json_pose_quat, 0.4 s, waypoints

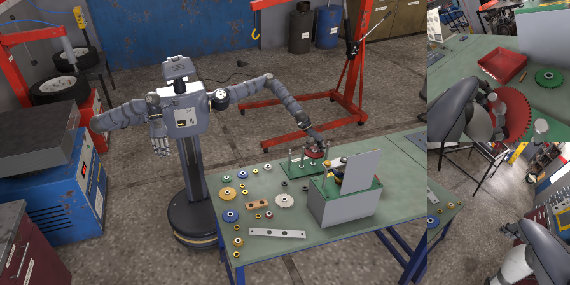R 493 -126 411, 0 0 -100, 100 0 0, 96, tips 15 -12 123, 21 106 124, 4 106 125, -13 107 122, -28 104 102. L 406 684 105, 29 -18 -94, -57 -82 -2, 12, tips 17 -28 107, 17 -65 109, 6 -45 63, -10 -43 56, -22 -42 51. Base. Camera 1619 -62 1230, -79 11 -60, 21 97 -9
{"right": {"position": [0.493, -0.126, 0.411], "rotation": [0.001, -0.707, -0.707, 0.001], "gripper": 0.096, "thumb": [0.015, -0.012, 0.123], "index": [0.021, 0.106, 0.124], "middle": [0.004, 0.106, 0.125], "ring": [-0.013, 0.107, 0.122], "little": [-0.028, 0.104, 0.102]}, "left": {"position": [0.406, 0.684, 0.105], "rotation": [0.043, 0.939, -0.297, 0.167], "gripper": 0.012, "thumb": [0.017, -0.028, 0.107], "index": [0.017, -0.065, 0.109], "middle": [0.006, -0.045, 0.063], "ring": [-0.010, -0.043, 0.056], "little": [-0.022, -0.042, 0.051]}, "base": [0.000, 0.000, 0.000]}

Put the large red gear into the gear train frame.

{"right": {"position": [0.493, -0.127, 0.411], "rotation": [0.001, -0.707, -0.707, 0.000]}, "left": {"position": [0.405, 0.683, 0.060], "rotation": [0.060, 0.929, -0.293, 0.216], "gripper": 0.000, "thumb": [0.020, -0.052, 0.093], "index": [0.023, -0.041, 0.092], "ring": [-0.010, -0.043, 0.055]}, "base": [0.000, 0.000, 0.001]}
